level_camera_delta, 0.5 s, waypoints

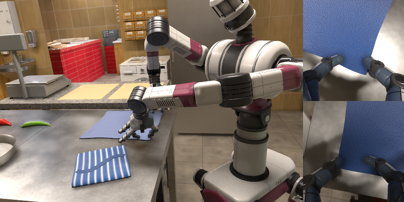R -5 468 1213, 2 87 -50, -100 0 -4, 32, tips 0 -25 144, 23 102 129, 0 24 146, -23 102 129. L -70 468 928, -2 86 50, 100 1 3, 31, tips 0 25 145, 23 -99 132, 0 -23 146, -23 -98 133. Camera 446, -3 32 95, 100 8 0

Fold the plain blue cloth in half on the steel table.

R499504499500500500480t500508498i500494505m500486496r500494505 L500503501500500500495t500496501i500497497m500504501r500495495
